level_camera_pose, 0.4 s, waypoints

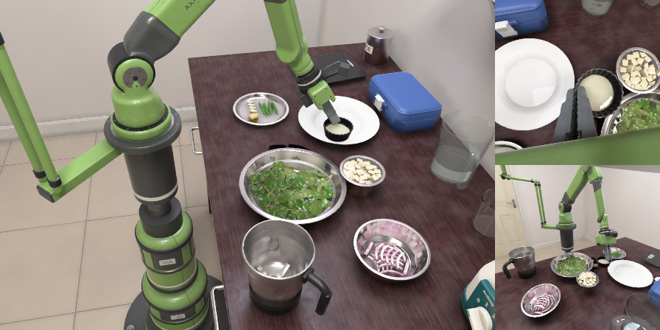R 227 676 886, 54 84 -7, 18 -20 -96, 4. Camera 771, 0 68 73, 100 0 0
R557669471554584493518480404004

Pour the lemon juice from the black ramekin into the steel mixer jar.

R557669471554584493518481403000
